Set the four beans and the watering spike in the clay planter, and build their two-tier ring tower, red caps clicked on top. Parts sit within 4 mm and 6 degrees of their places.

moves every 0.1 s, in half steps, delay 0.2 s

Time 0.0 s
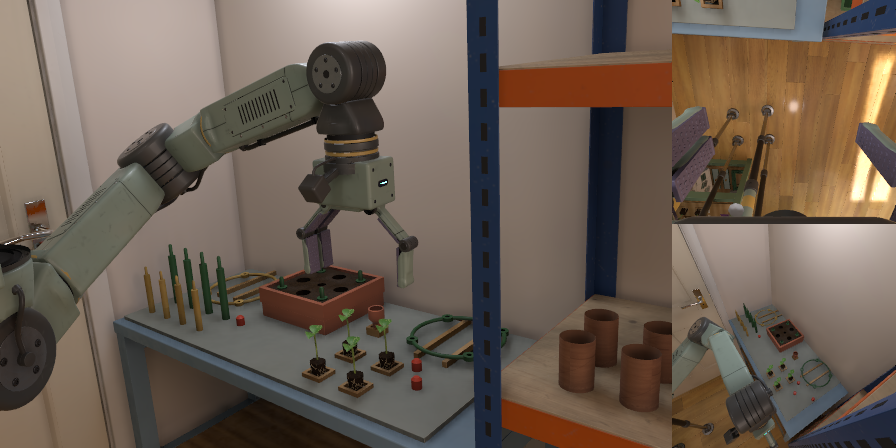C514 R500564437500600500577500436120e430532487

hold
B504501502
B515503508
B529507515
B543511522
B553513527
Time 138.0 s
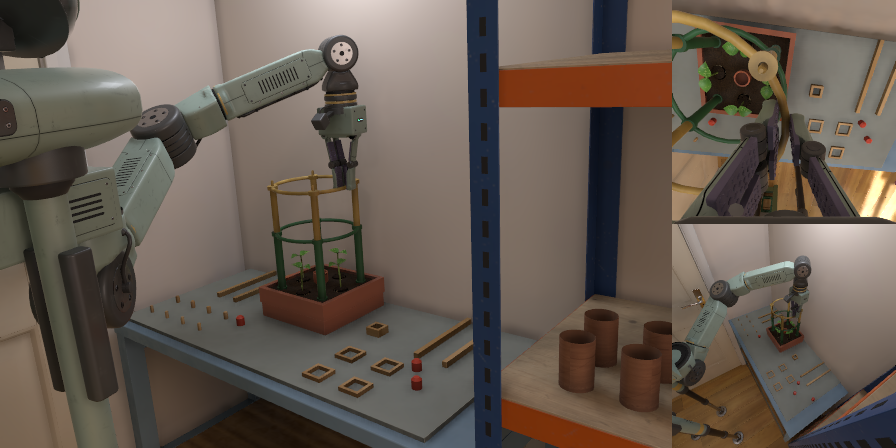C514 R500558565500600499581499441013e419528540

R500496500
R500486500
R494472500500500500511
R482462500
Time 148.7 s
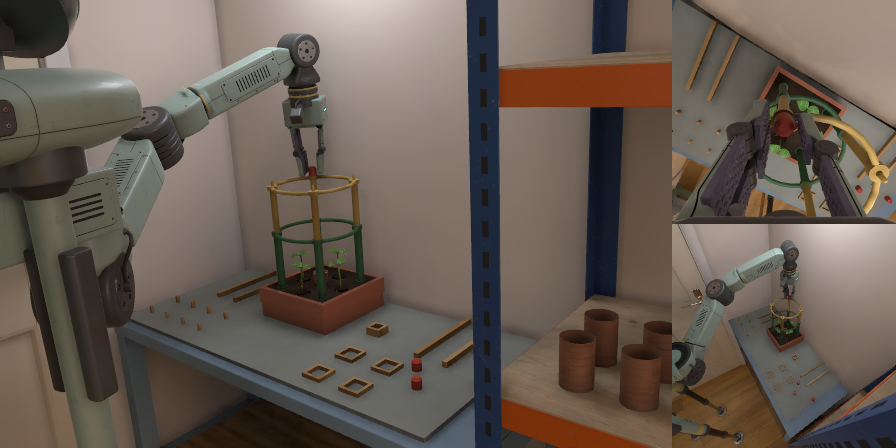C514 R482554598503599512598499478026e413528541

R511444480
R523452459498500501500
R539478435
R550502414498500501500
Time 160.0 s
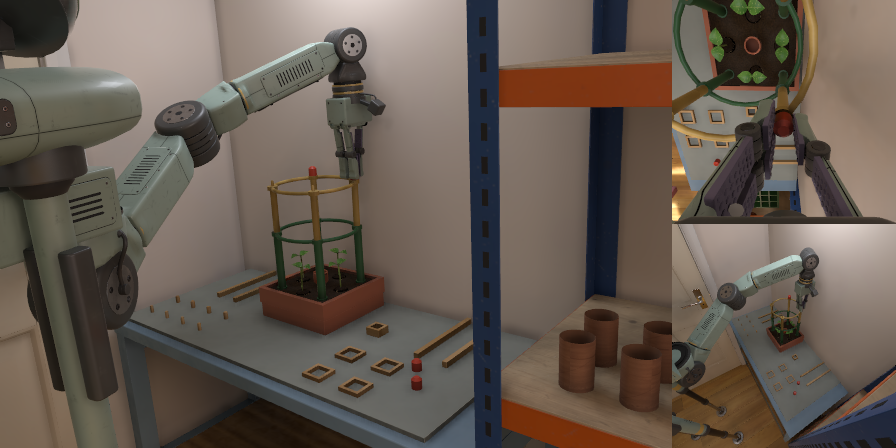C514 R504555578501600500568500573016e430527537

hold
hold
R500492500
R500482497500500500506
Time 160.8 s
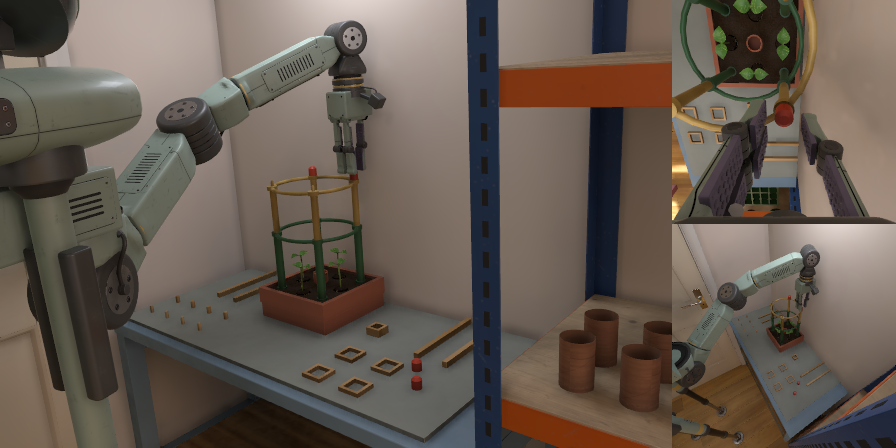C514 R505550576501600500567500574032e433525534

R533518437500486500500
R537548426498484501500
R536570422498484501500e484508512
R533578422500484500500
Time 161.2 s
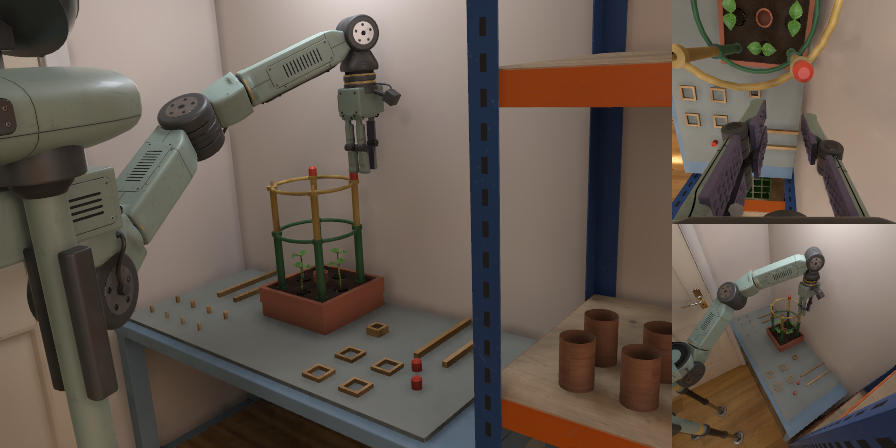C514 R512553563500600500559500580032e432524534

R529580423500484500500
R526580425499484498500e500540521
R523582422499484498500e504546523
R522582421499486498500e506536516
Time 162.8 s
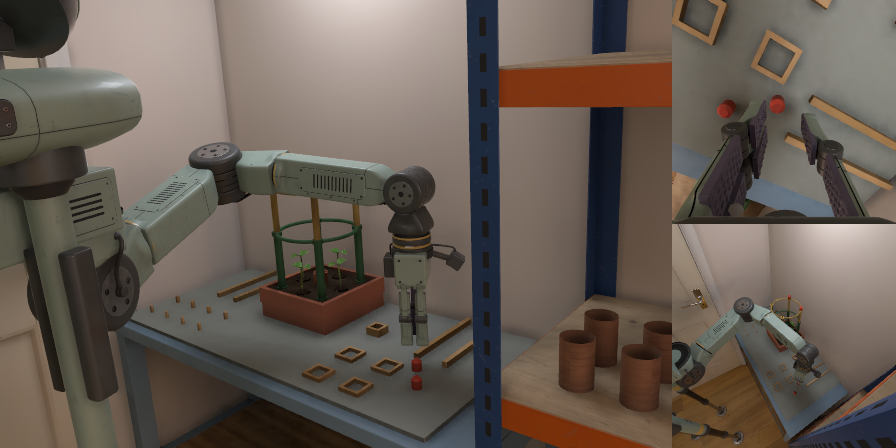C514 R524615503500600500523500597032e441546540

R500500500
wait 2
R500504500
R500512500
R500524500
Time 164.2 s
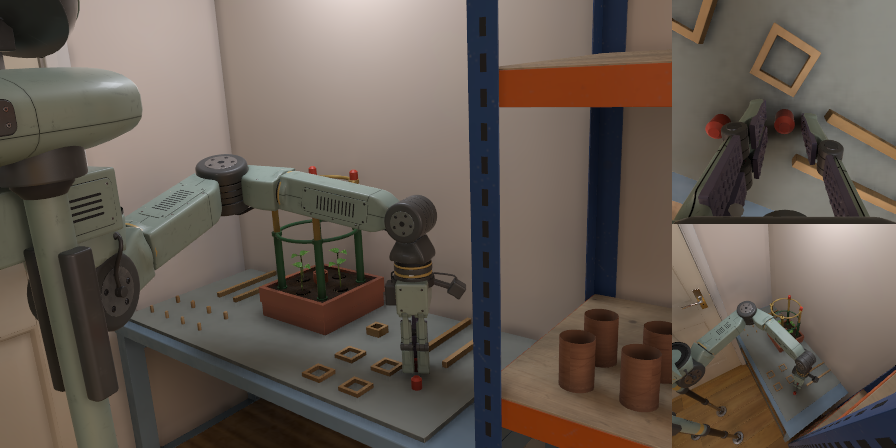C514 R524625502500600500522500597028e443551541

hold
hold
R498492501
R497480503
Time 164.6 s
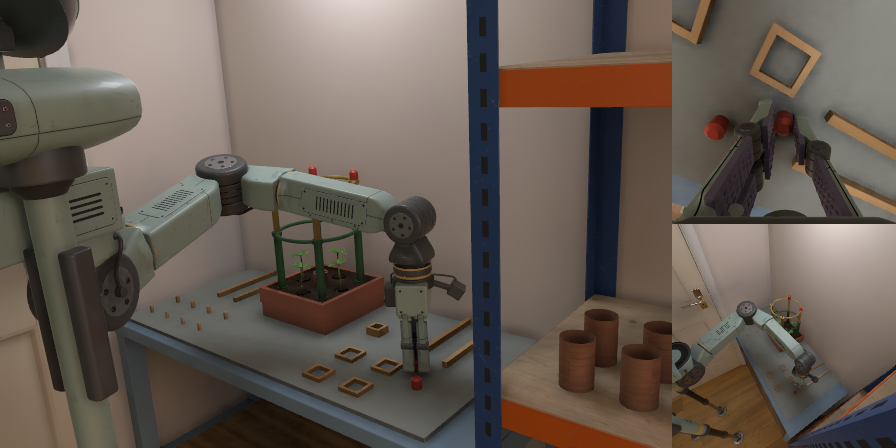C514 R524626502501600500522499597016e443551541

R494460511500506500500
R486444520498512501500
R478426532498520501500
R470416542501526502500
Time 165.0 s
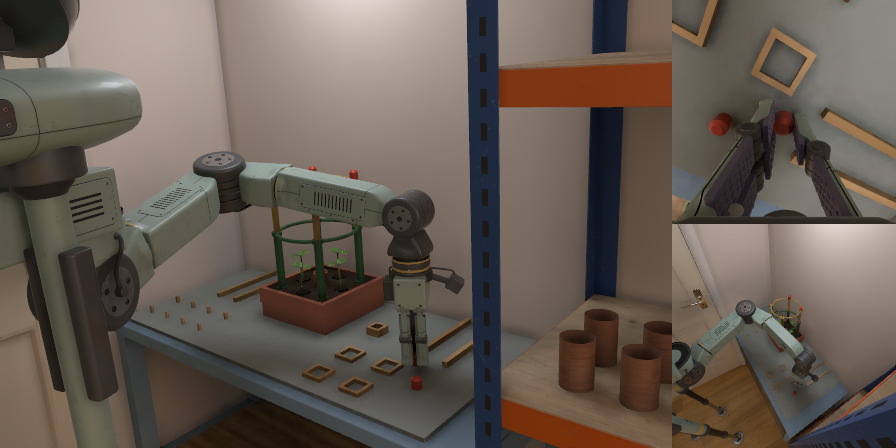C514 R523620504501600500525500597016e440548542

R464414547501532502500
R461414552500536500500
R459412556500536500500
R459414556500536500500
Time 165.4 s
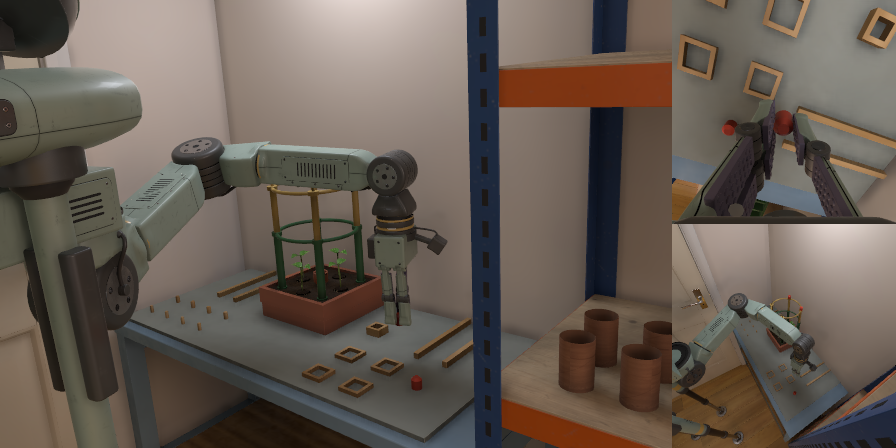C514 R516602513500600500544500590016e429541543

R459414556500536503500
R459414556500536503500
R459414556501538502500
R459416554500536500500
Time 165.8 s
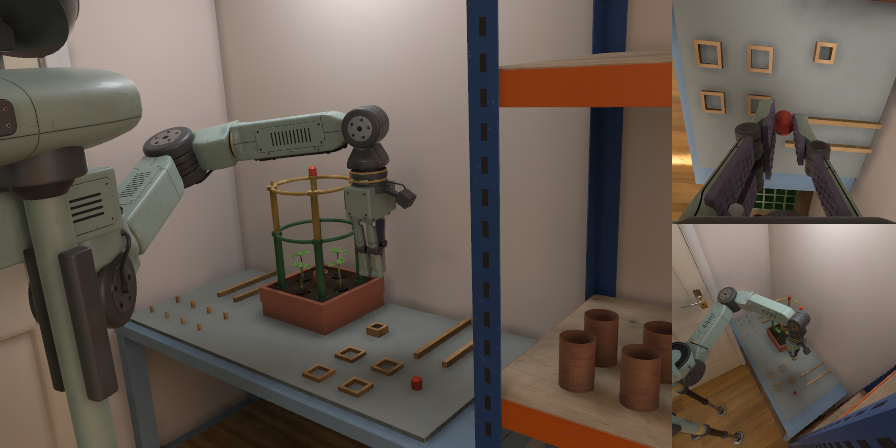C514 R507584525500600500566500575016e418536544

R459414556500536500500
R459416556501536502500
R459416556501538502500
R459422554501536502500
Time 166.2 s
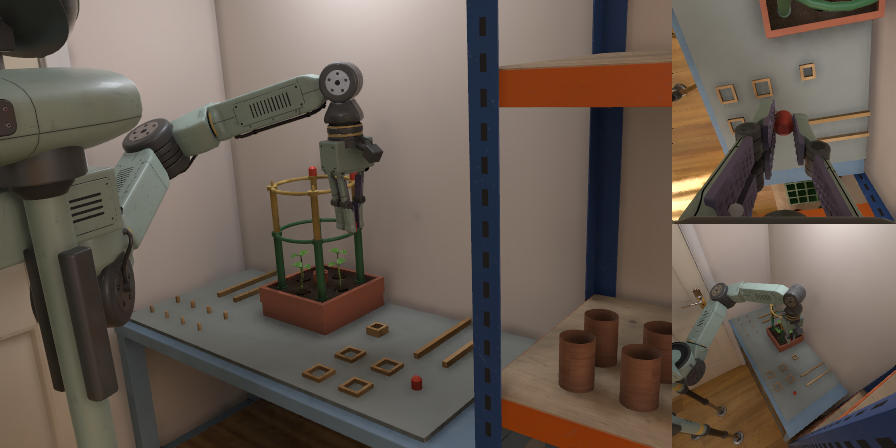C514 R498565536501600500584500555016e412532543

R459436556500536500500
R460458555500536500500
R465480548501532502500e477494498
R470496539501526502500e476494497
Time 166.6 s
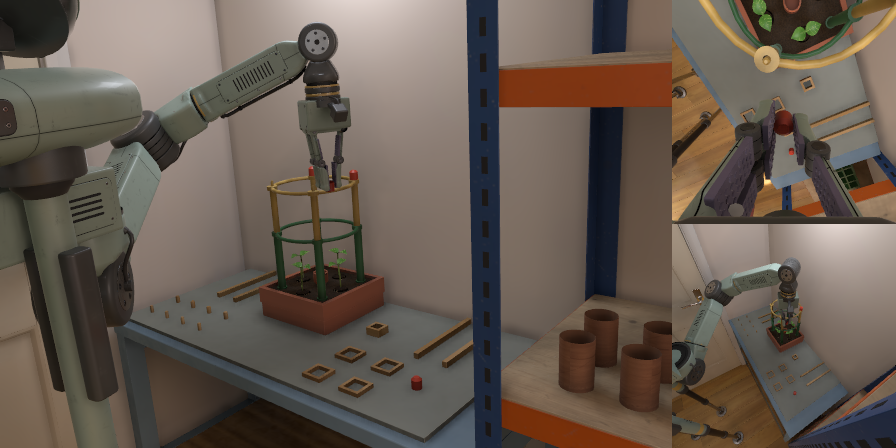C514 R489550548501600499595500531016e408530542

R480506525500518500500
R487510519500512500500
hold
hold
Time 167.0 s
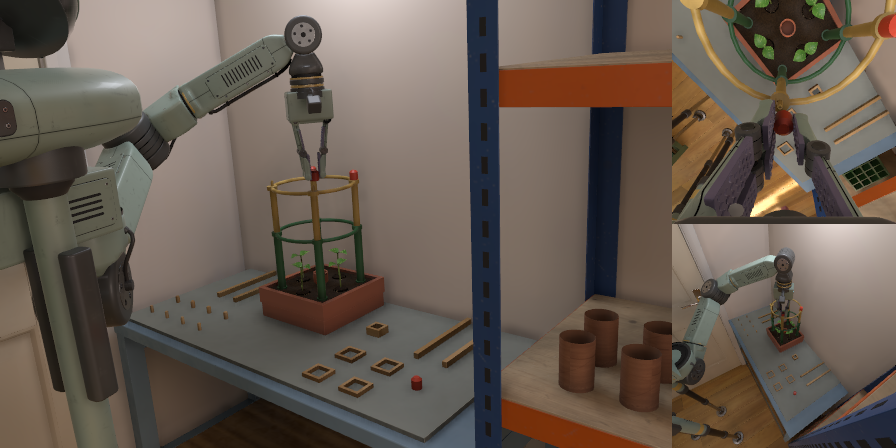C514 R484549554500600499599500515016e405530542

hold
hold
R500502500
R500504500
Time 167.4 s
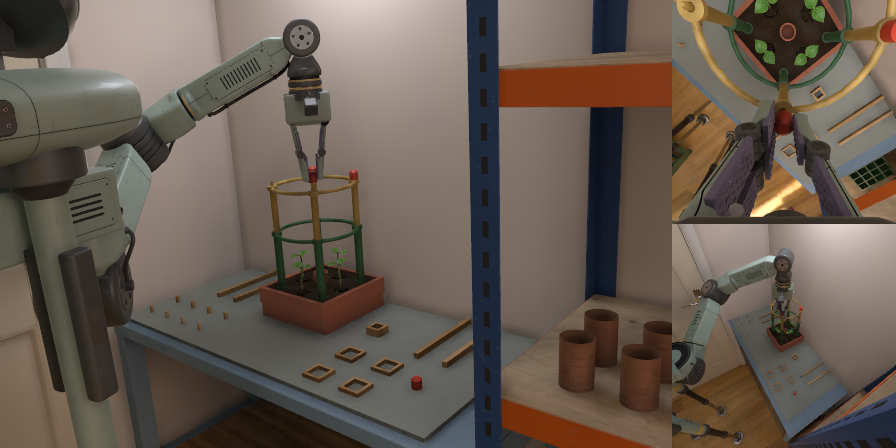C514 R483550556500600500599500513016e404531542

R500506500
R500508500
R500512500
R500512500
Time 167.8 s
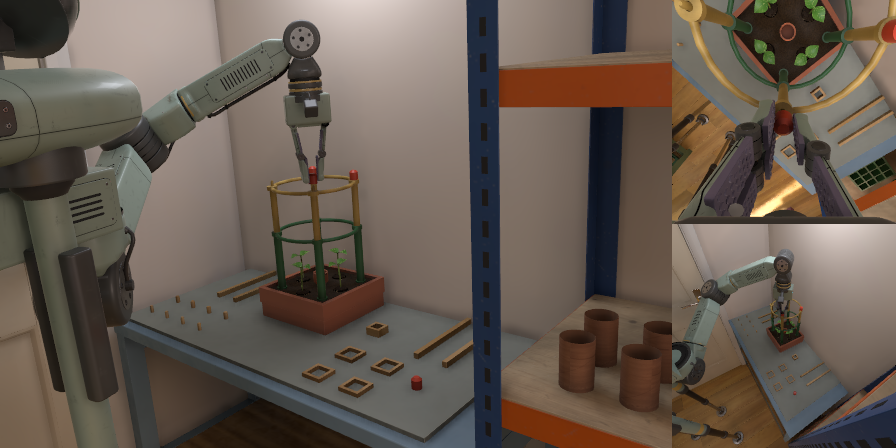C514 R484551556500600500599500513016e404531543

R500512500
R500510500
hold
hold
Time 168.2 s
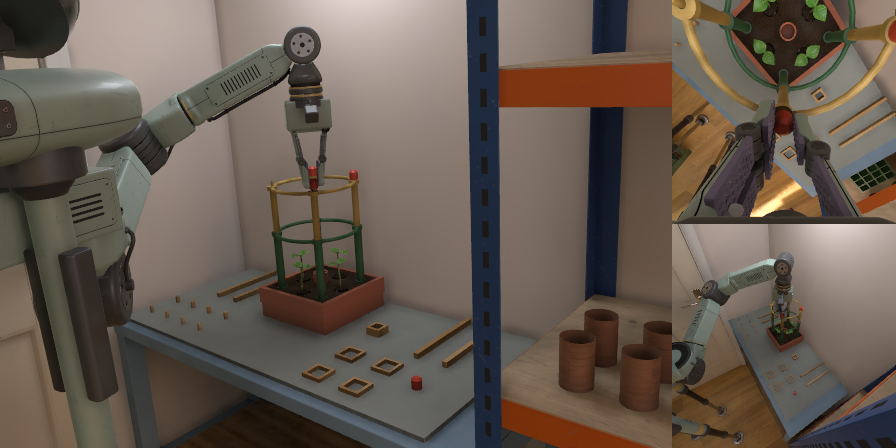C514 R484554556500600500599500513016e403532543

hold
hold
hold
R498500501
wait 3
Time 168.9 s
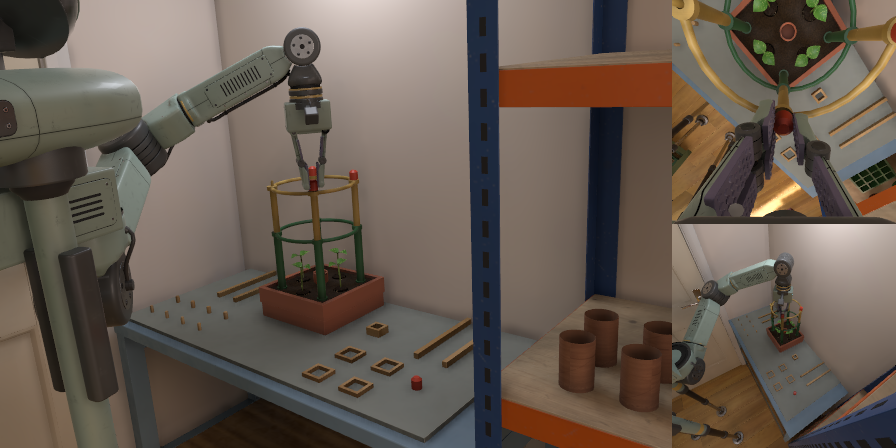C514 R483554556500600500599500513016e403533543

R500508500
R500518500
R500524500
R501530502
hold
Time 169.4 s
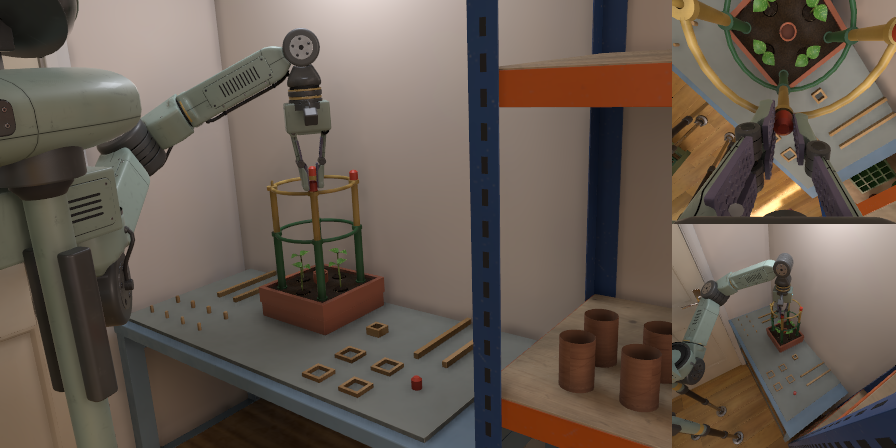C514 R483554556501600500599499513016e403533544

hold
R501520504
R501512504
R500506503
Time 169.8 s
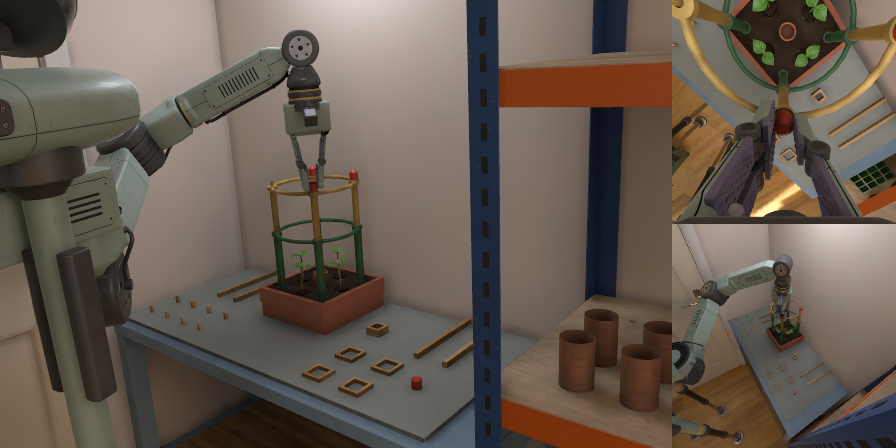C514 R483555555501600500599499513016e402533544

R501500502
hold
R500500500
hold
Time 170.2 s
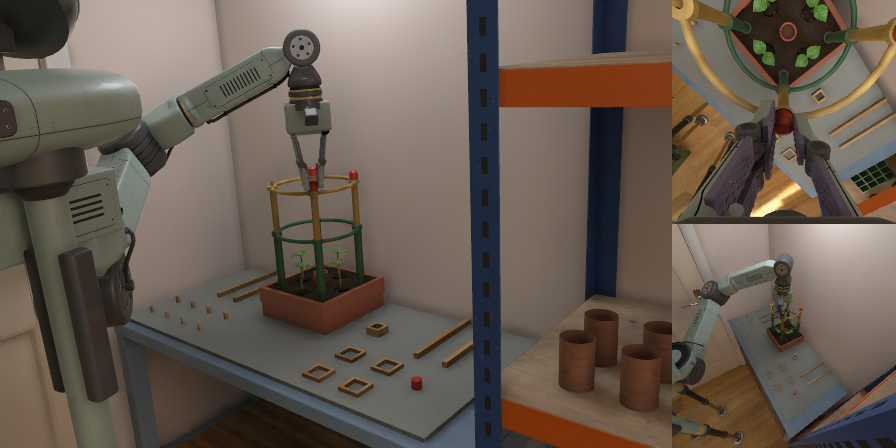C514 R483554556500600500599500513016e403533543

hold
R500500500500500500510
hold
hold
hold
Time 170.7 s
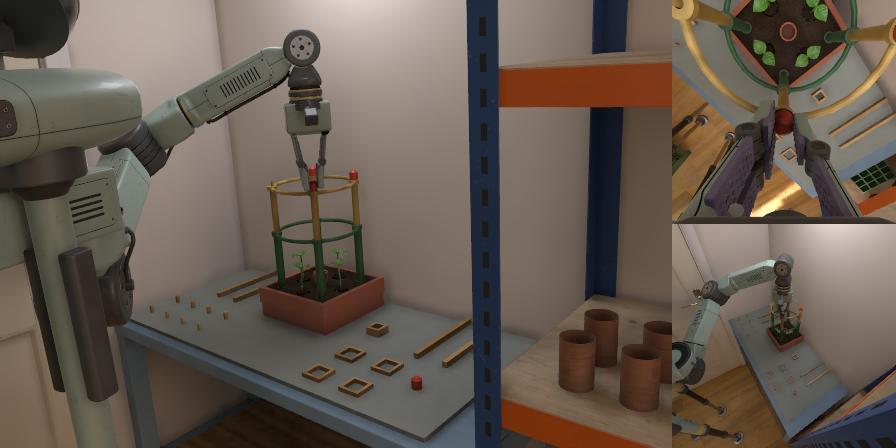C514 R483554556500600500599500513018e403533543

R500498500
R500490500
R502480499500500500506
R505466493500502500500
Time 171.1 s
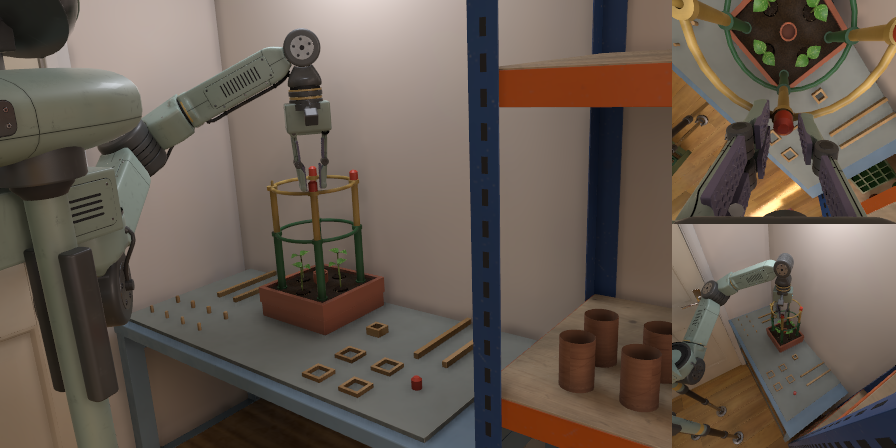C514 R483554556500600500599500513026e403532543

R508456485500504500500e513466484
R516462470500506500500e514464483
R523478456503508500500e518474487
R531506444500512500500e520494496
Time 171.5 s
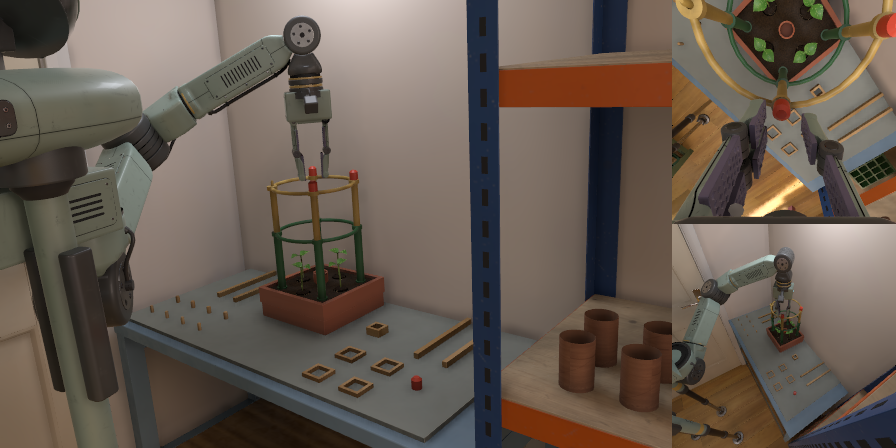C514 R485547554500600500599500511032e406527541

R536534435500516500500
R538560433500516500500
R538574431500514500500
R536578435499514498500
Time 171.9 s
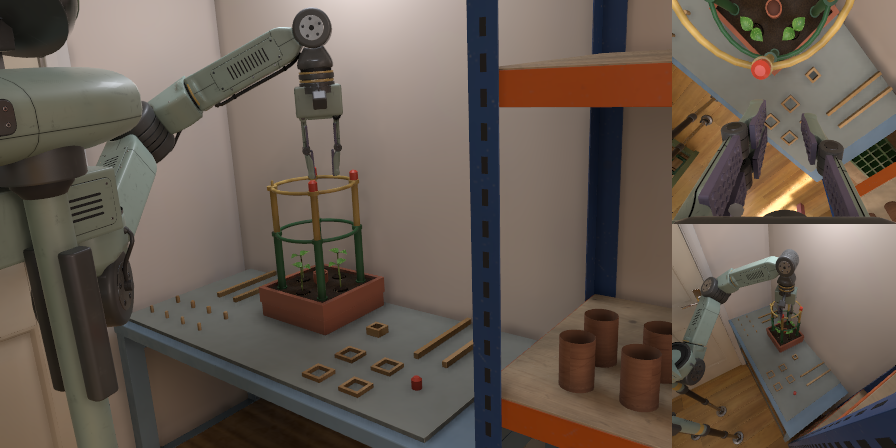C514 R491550541500600500600500501032e410528541

R538582433499514498500
R536578435499514498500
R535578433498514501500
R536578435500516500500
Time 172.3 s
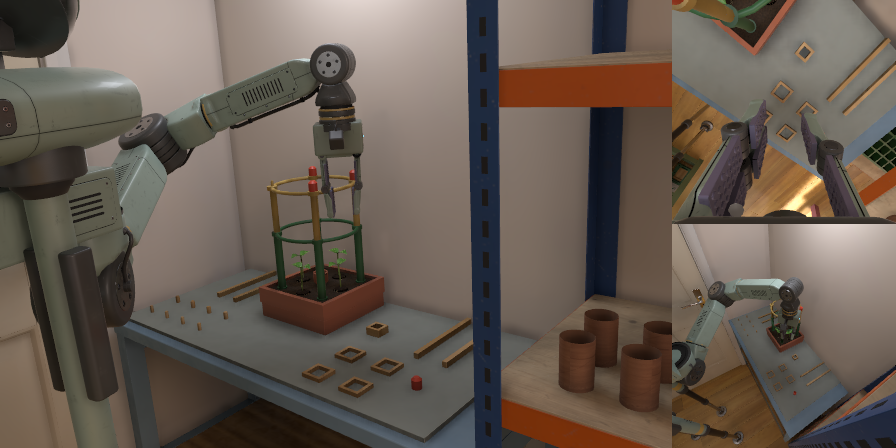C514 R499567527500600500600500491032e415534543

R538580433500514500500
R536580435499514498500
R536580432499514498500
R536580435499514498500
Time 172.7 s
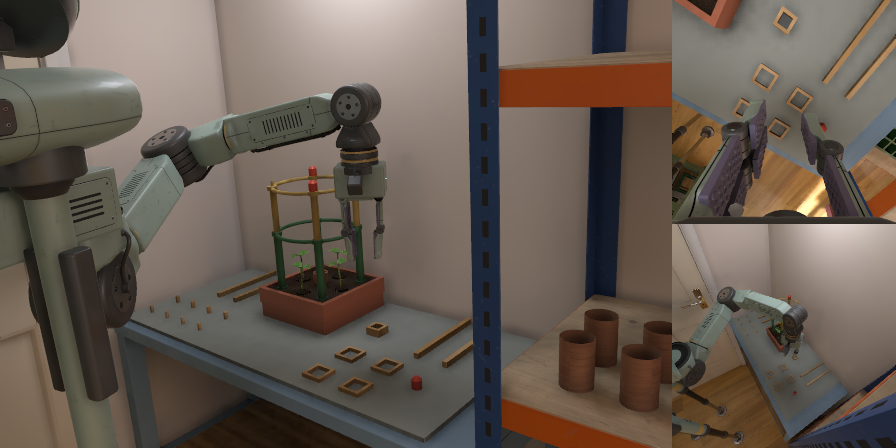C514 R507583513500600501598501481032e425540544

R536578435500514500500
R536580435500516500500
R535574436499514498500
R530564446499512498500
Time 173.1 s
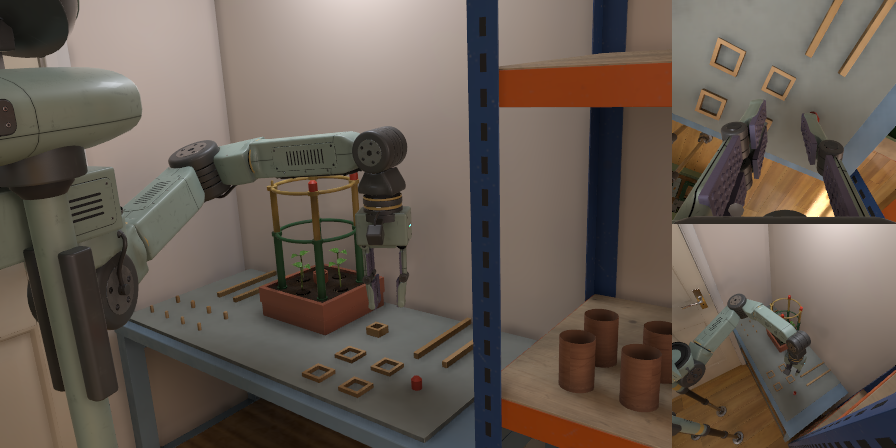C514 R515600499499600501596501471032e438547542

R523552456499510498500
R516536470
R510522481500504500500
R505512490
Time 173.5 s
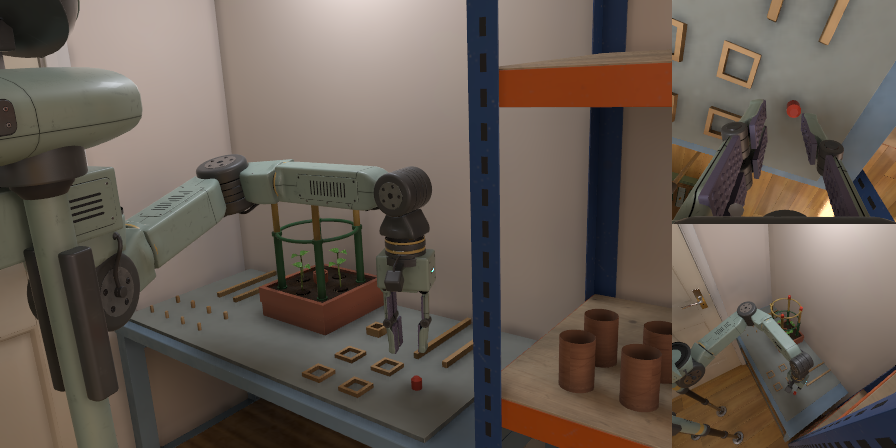C514 R520613489500600500593500462032e446553540

hold
hold
hold
R501506502
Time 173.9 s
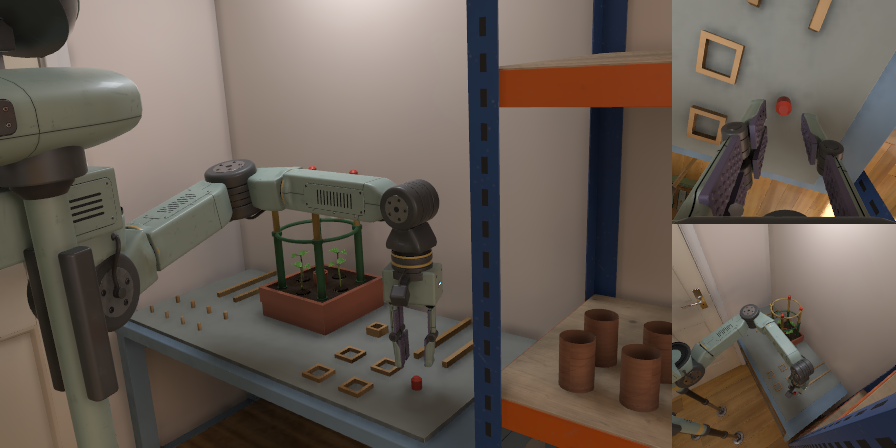C514 R521615487500600500592500461032e448553539

R501516502
R500528500
R498534501
R498534501
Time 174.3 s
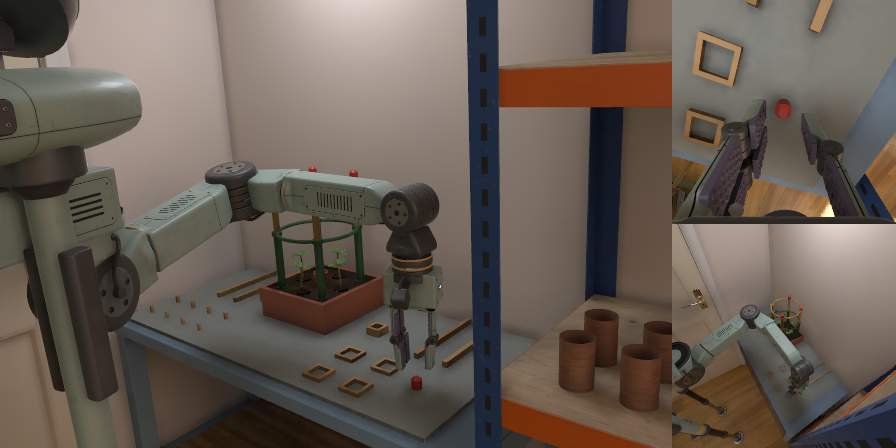C514 R522618487500600500592500461032e448555539

R498532501
R500522500
R500512500499500498468
R500506500
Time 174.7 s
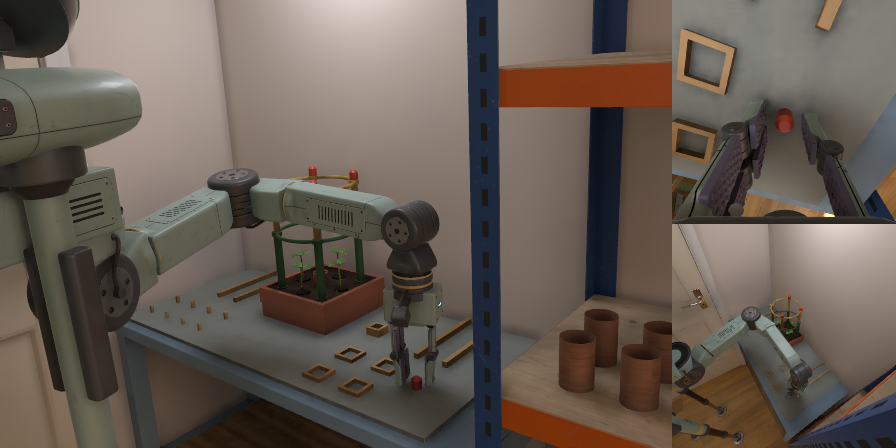C514 R521624487500600500592500461032e448557540

R500504500500500500500
hold
hold
hold
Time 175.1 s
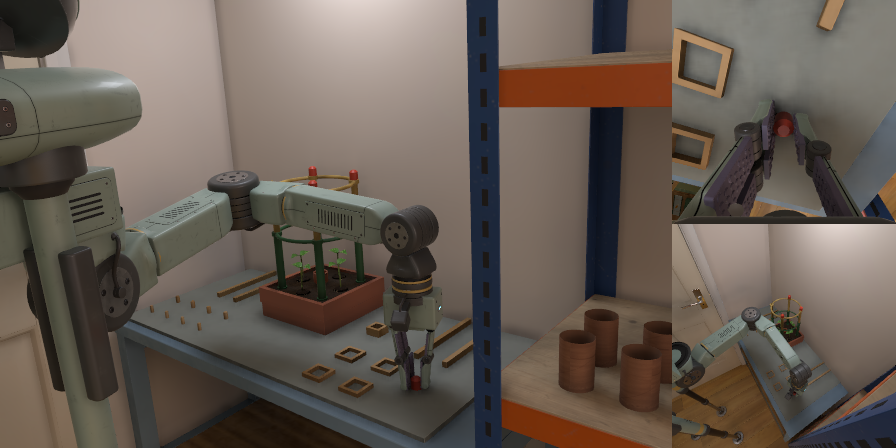C514 R521626487500600500592500461016e448559540

R498490501
R495478504
R488460510
R479446521
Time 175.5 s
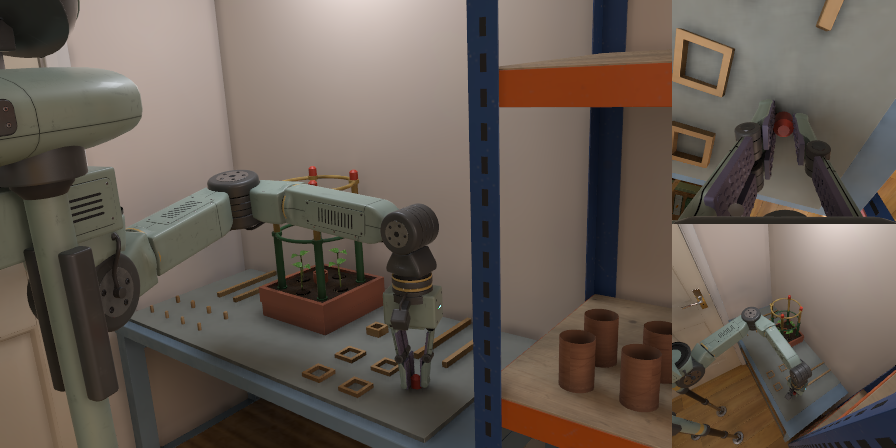C514 R521624487500600500592500461016e448558540

R466432534
R455422546
R448420556
R444424561
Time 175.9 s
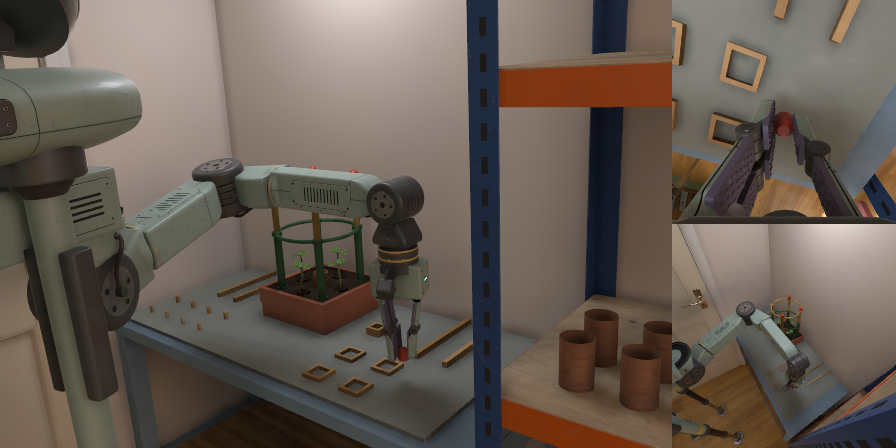C514 R514610494501600500592499461016e438551543

R443424565
R443426565
R442424568
R445424568
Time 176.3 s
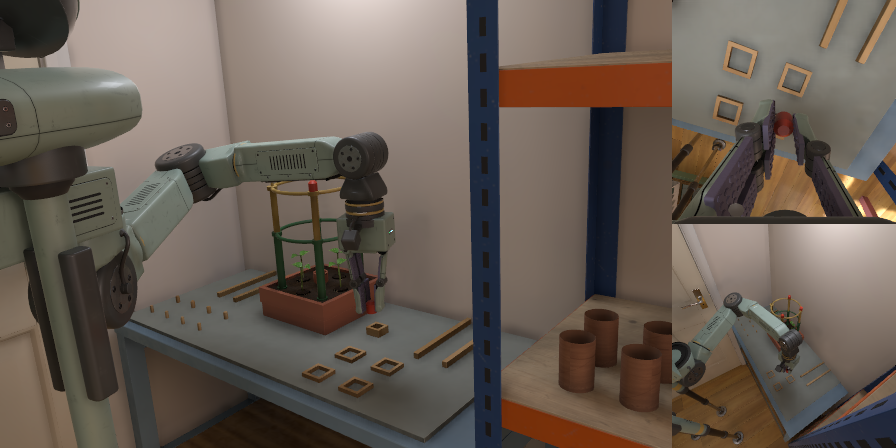C514 R503594507501600500592499461016e421545546

R446424570
R449426570
R451426571
R452424573
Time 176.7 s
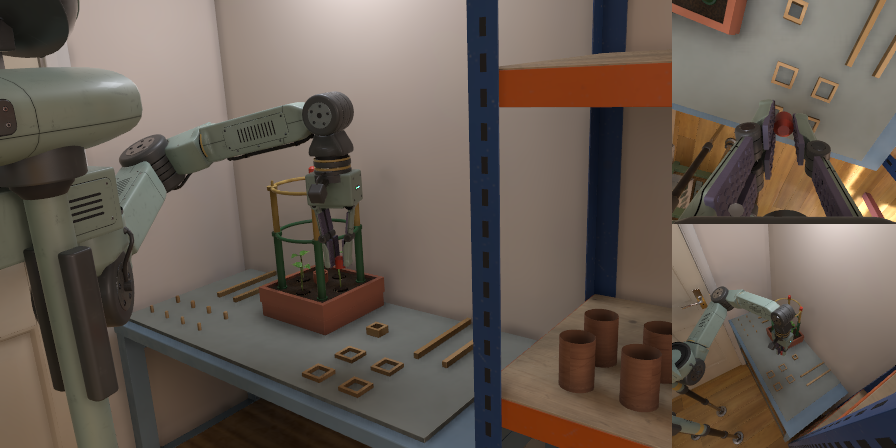C514 R491578521501600500592499461015e407540547

R453426572e452464484
R455426573e452450475
R456430575e460460479
R456434577
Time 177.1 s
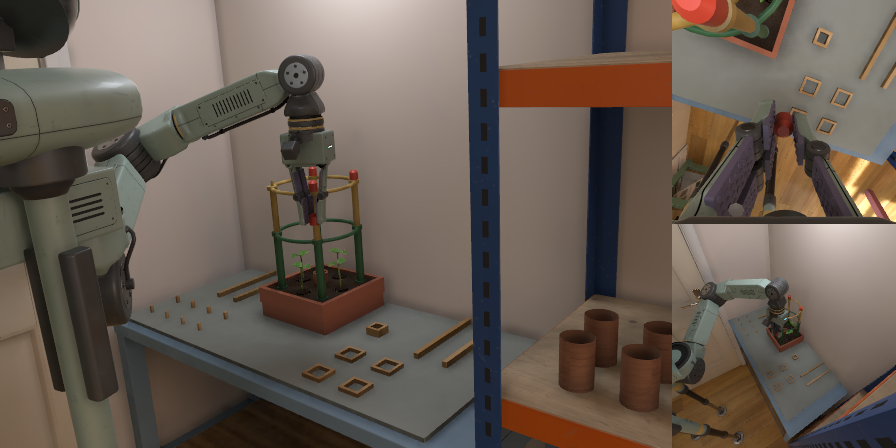C514 R481562537500600499592500461015e397533543

R454448584
R453462590
R455480594e480498496
R457494597e482496494
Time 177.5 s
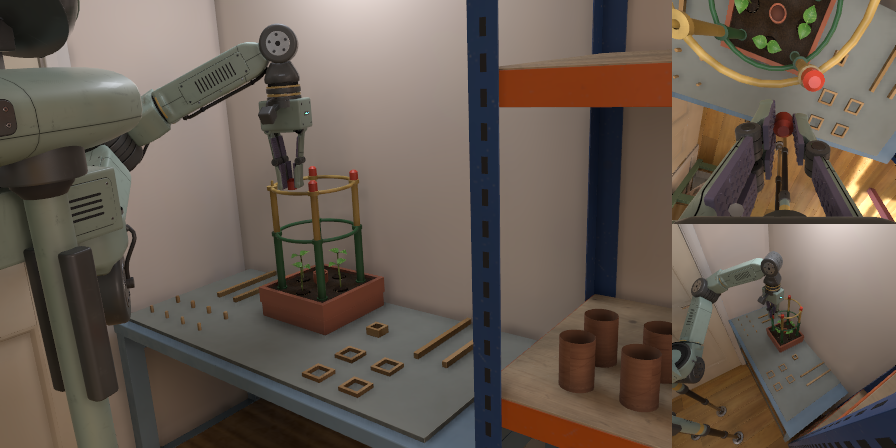C514 R472551552500600499592500461015e393530541

R462502588e489496496
R470506576e493500498
R480506554
R490504532
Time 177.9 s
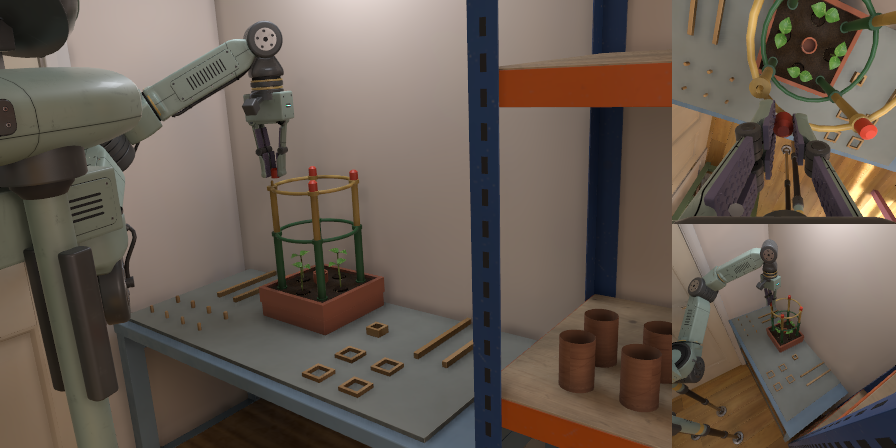C514 R464549571500600499592500461015e389530541

R496502514
R498502504
hold
hold
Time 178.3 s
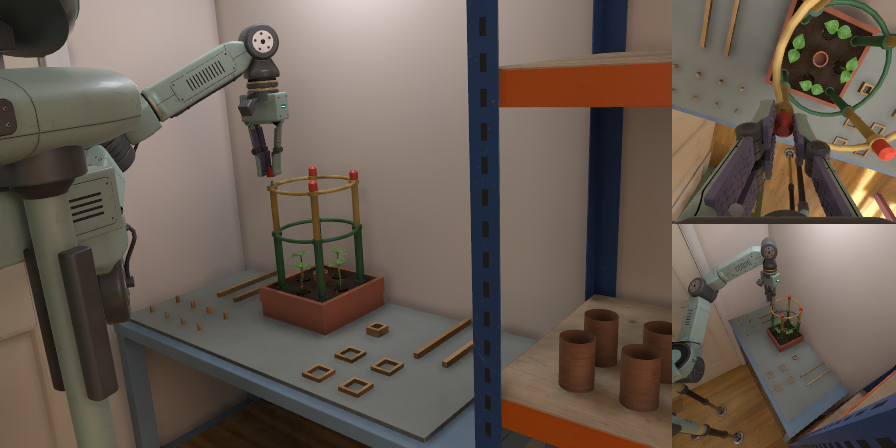C514 R461550577500600500592500461015e389530541

hold
R502504499
R502506499
R502510499
R500512500
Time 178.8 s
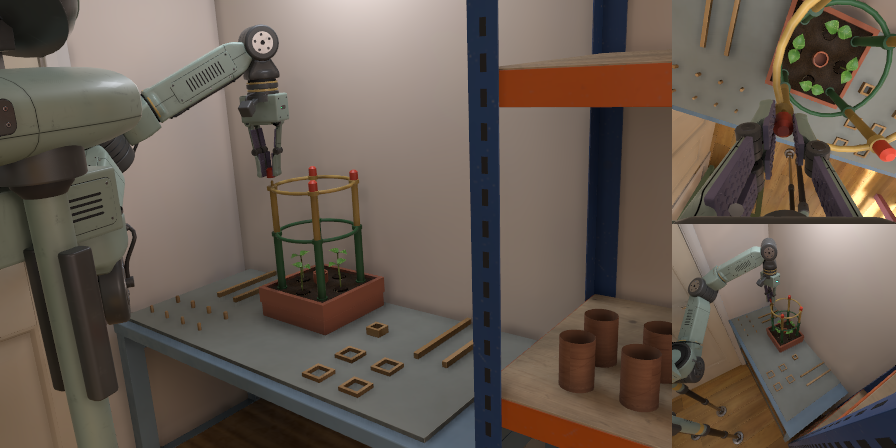C514 R461551577500600500592500462015e389530541

R500512500
R500512500
R500510500
R500506500
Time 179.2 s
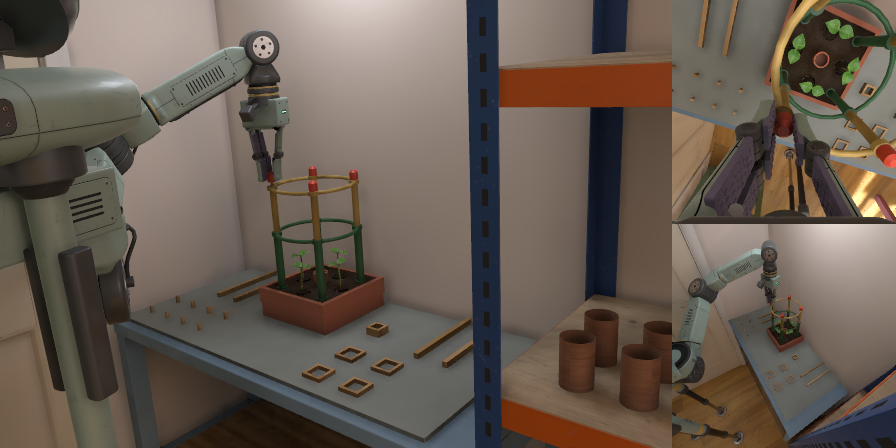C514 R462553576500600500592500461015e388532541

hold
hold
R500510500
R500518500
R498522501
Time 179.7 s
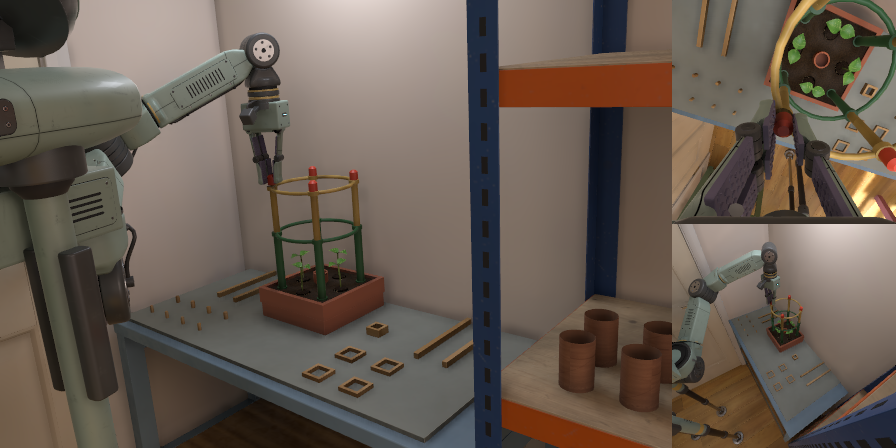C514 R462554576500600500592500462015e388532542

R500528503
R500528503
hold
R501518504
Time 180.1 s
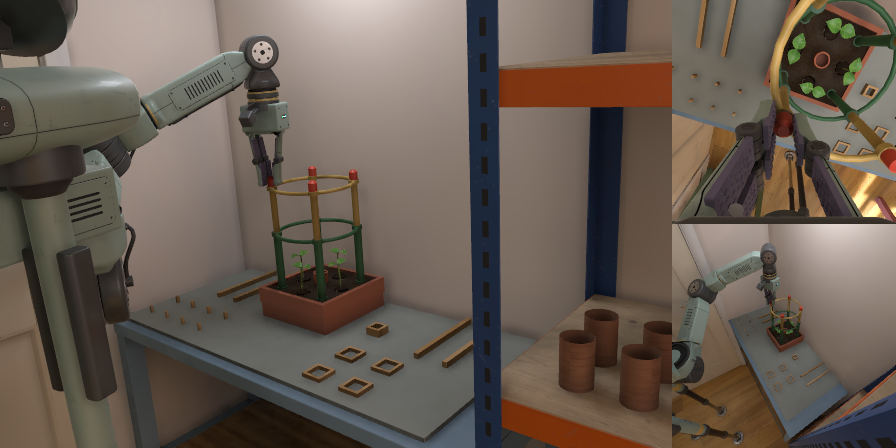C514 R461555576500600501592500461015e387533542

R501510504
R501504504
R500498503
hold
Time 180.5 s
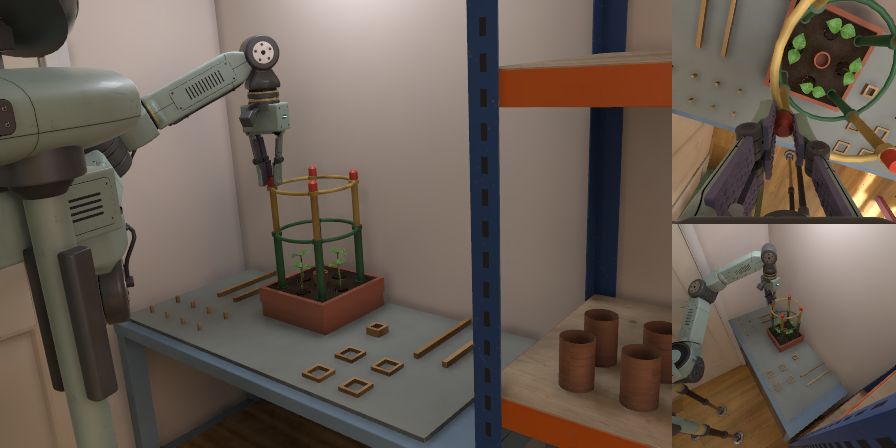C514 R462555576500600500592500461015e388533542

hold
hold
R500498500500500500511
hold
hold
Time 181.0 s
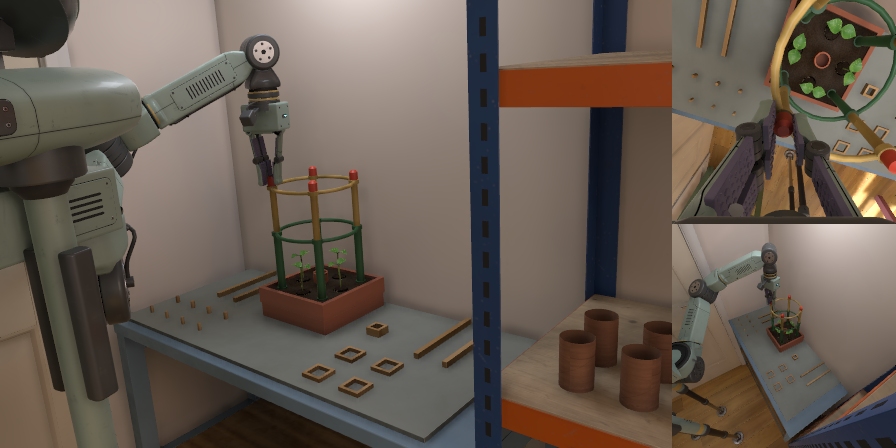C514 R461555577500600500592500462015e388533542

hold
hold
hold
R499496498
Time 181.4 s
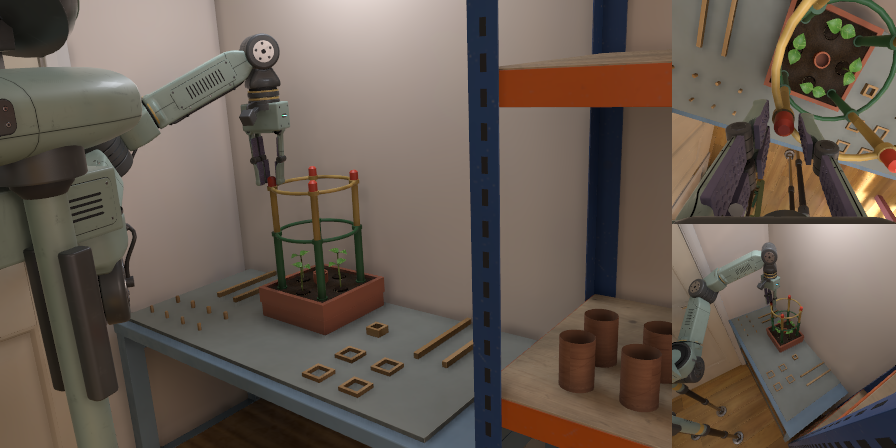C514 R461554576500600500592500461026e388532542

R499488498
R496480493500500500540
R490472482500500500540
R483468467500500500540e479478484
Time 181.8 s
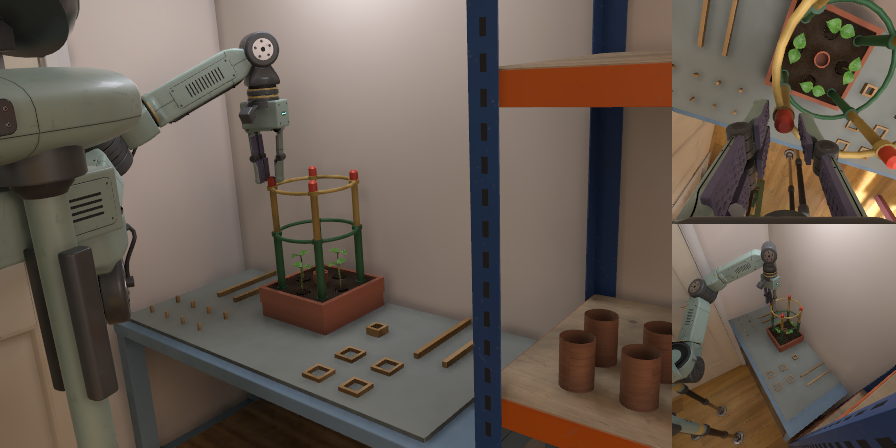C514 R461552576500600500592500461027e388531541

R474468454500500500540e469474479
R468474441500500500540e455478475
R463484432499500498540e448488476
R464492433499500498540
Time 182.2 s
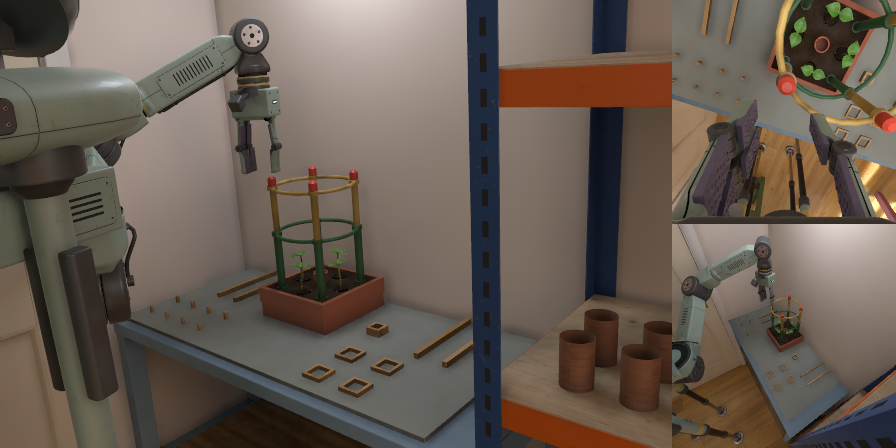C514 R456546567500600500592500462056e381527537

R468496438498500501540
R475498453498500501540
R484500469498500501537
R490500482
